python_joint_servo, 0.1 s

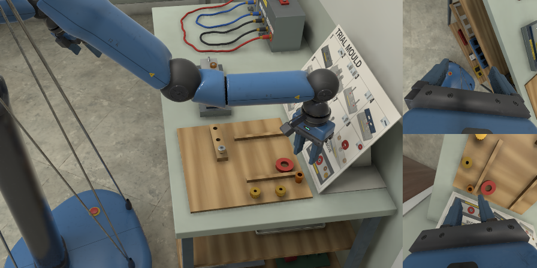R joints 24 39 55 0 -94 -44, 609 -450 115, 0 0 -100, -34 94 0, 38. L joints 6 -61 143 -2 -52 -147, 200 233 124, 49 7 -87, 55 -80 24, 94. Torso joints 805. Base. Camera 34 -1085 968, 29 66 -69, 92 -40 0
right.servo_j([0.418, 0.687, 0.959, 0.001, -1.644, -0.770])
right.gripper.move(0.038)
left.servo_j([0.100, -1.060, 2.491, -0.032, -0.916, -2.567])
left.gripper.move(0.094)
torso.move(0.805)
base.move(0.000, 0.000, 0.000)

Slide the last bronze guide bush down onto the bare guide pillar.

right.servo_j([0.419, 0.685, 0.885, 0.001, -1.569, -0.770])
